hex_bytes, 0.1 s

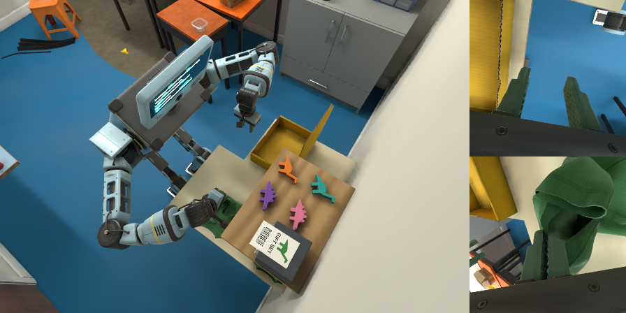R -77 1026 349, 36 76 53, -43 64 -63, 4. L 23 1035 693, 0 100 0, -80 0 59, 40. Base. Camera 1936, -3 89 46, 100 3 0

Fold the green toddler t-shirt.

7FE8057FE800800800FF1800800800800800800A31800800800
